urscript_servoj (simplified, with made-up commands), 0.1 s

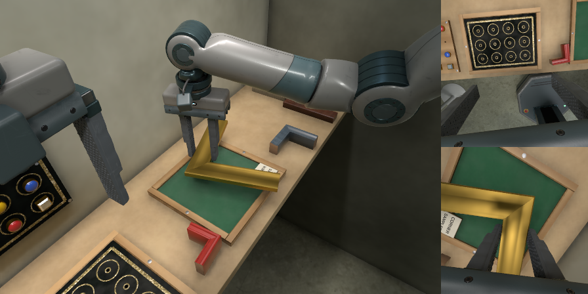R joints 37 1 -21 71 14 -105 93, 673 -128 74, 0 0 -100, 96 29 0, 45. L joints 80 46 -83 112 -96 93 -114, 564 231 300, 0 0 -100, 0 -100 0, 128. Torso joints 945. Base. Camera 342 271 553, 43 -61 -67, -84 -54 -5
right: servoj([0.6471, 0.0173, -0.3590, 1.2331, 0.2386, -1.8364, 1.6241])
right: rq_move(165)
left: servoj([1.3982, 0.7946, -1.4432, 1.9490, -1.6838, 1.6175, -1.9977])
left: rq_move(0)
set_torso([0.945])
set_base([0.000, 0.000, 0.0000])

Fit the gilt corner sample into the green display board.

right: servoj([0.6838, -0.0544, -0.3256, 1.1254, 0.1658, -1.7833, 1.7956])
right: rq_move(185)
set_base([0.000, 0.000, -0.0001])
